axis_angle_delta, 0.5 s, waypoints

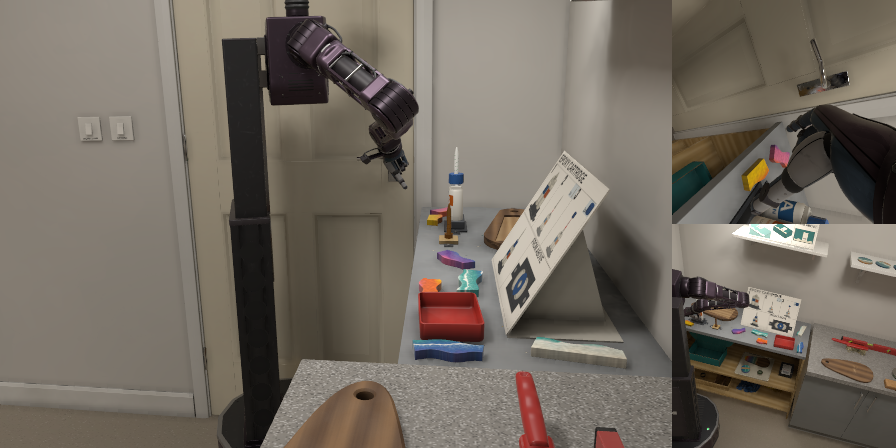R 319 -43 986, 44 2 -90, 2 100 3, 61, tips 13 -11 103, 13 89 104, 5 36 63, -8 33 56, -18 33 50. Base. Camera -77 -1744 1330, 12 96 -26, 99 -13 -3

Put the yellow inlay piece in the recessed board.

position: 0.1 0.1 0.0; gripper: 6.1; thumb: 0.0 0.0 0.0; index: 0.0 0.0 0.0; middle: 0.0 0.0 0.0; ring: 0.0 0.0 0.0; little: 0.0 0.0 0.1
base: 5.8 -2.6 14.8
